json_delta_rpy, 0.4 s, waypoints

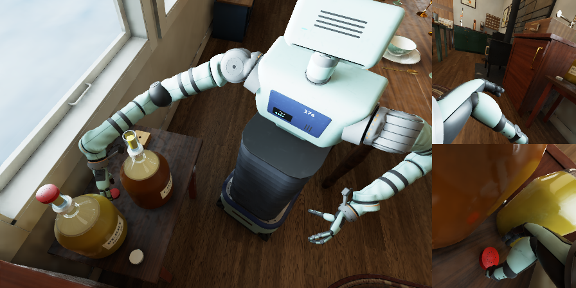R 612 -428 664, 0 0 -100, 71 71 0, 56, tips 13 5 105, 17 73 105, 3 74 105. L 271 235 676, 34 -78 -53, -91 -42 3, 81, tips 13 10 103, 18 -89 104, 3 -89 105. Base. Camera 680 62 1485, -49 -31 -82, -59 80 5

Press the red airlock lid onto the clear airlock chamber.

{"right": {"position": {"x": -1.0, "y": -0.3, "z": -31.4}, "rotation": {"roll": -0.4, "pitch": 0.4, "yaw": 0.0}, "thumb": {"thumb_x": 0.1, "thumb_y": -0.3, "thumb_z": 0.0}, "index": {"index_x": 0.0, "index_y": 0.2, "index_z": 0.0}, "middle": {"middle_x": 0.0, "middle_y": 0.2, "middle_z": 0.0}}, "left": {"position": {"x": 0.2, "y": -0.2, "z": 0.1}}}
